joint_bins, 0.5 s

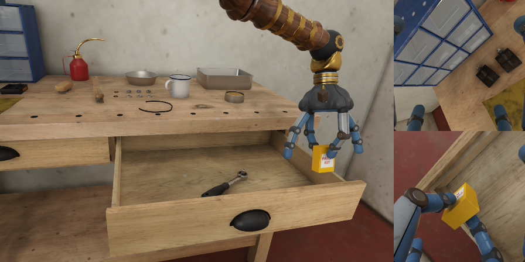R joints -33 50 92 65 -75 -76 -77, 646 -372 152, -26 -25 -93, 66 66 -36, 23, tips 0 -20 178, 115 0 177, 0 22 178, -116 0 177. L joints 11 80 122 141 -14 -100 -24, 304 692 464, 54 52 -66, 70 -72 0, 195, tips 0 110 179, 110 0 179, 0 -110 179, -110 0 179. Torso joints 596. Camera -55 -355 452, 80 44 -41, 51 -86 7

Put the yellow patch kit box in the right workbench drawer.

135 128 125 121 126 129 130 10 128 128 128 128 128 128 128 128 128 128 128 128 128 128 128 128 128 128 128 255 128 128 128 128 128 128 128 128 128 128 128 128 128
